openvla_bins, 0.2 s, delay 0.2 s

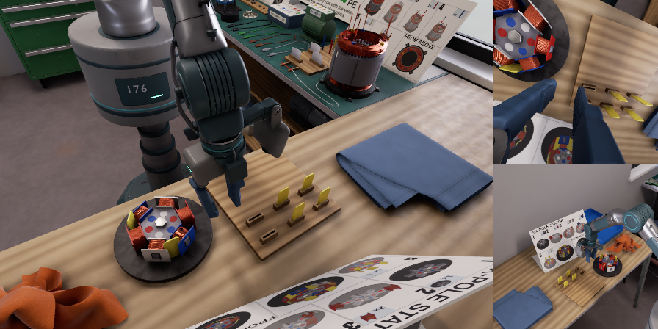R -28 64 557, 5 66 75, 85 -42 31, 34. Camera 1358, 3 -70 -71

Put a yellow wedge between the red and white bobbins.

160 117 144 129 127 126 96
